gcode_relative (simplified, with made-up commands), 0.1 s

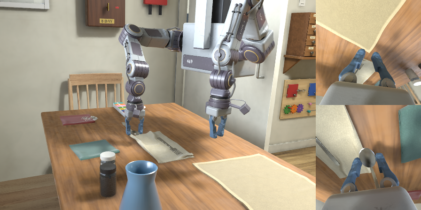R 380 -76 55, 0 0 -100, 96 -27 0, 34. L 297 275 135, 0 0 -100, 100 0 0, 16. Base. Camera 1043 880 463, -61 -75 -25, -78 63 3

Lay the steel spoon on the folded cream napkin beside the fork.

T1 G91 G1 X-3.7 Y20.9 Z-0.9 A0.0 B0.0 C0.0 S24.7
